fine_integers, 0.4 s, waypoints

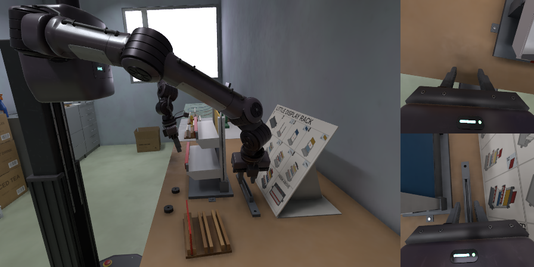R 616 -135 55, -1 47 -88, 100 0 -1, 32. L 362 220 63, 26 2 -97, 9 -100 0, 50. Base. Camera 453 -821 416, 2 96 -26, 100 -3 -5
61553,-13481,5493,-19455,-19426,-4820,3202,36220,21987,6281,-30987,-1335,-4070,5025,0,0,0

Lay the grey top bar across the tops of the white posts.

61571,-13588,2678,-19546,-19429,-4950,3202,36246,22009,6263,-30981,-1333,-4070,5025,5,0,2
